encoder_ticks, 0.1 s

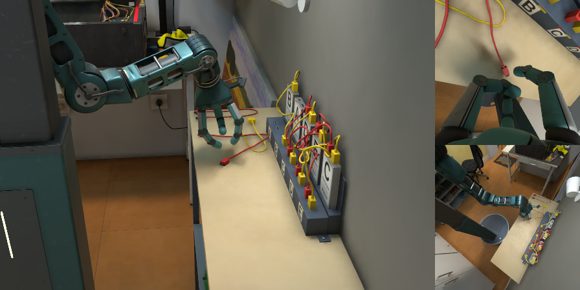R joints 73 16 91 22 -84 107, 209 -432 62, -22 -24 -95, -98 8 20, 23, tips 0 15 119, 19 11 152, -19 11 152. Torso joints 720. Base. Camera -957 -283 688, 87 -10 -48, -11 -99 0
2884,2224,3081,2300,1092,3261,23,0,15,119,19,11,152,-19,11,152,720,0,0,2048

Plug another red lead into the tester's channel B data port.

2869,2263,3020,2255,1107,3370,22,0,15,119,19,10,153,-19,11,152,720,0,0,2048
